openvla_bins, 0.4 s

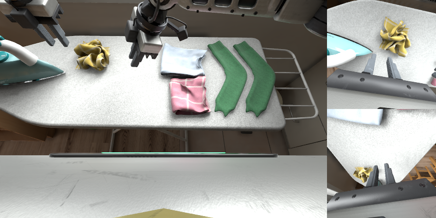R -86 -146 456, -43 38 82, 25 92 -29, 18. L -301 -193 443, 0 38 92, 100 7 -3, 31. Base. Head 0 66. Camera 1324, 0 -41 -91

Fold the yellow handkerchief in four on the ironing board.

88 121 145 111 133 165 41 126 127 130 124 115 95 72 128 128 128 128 128
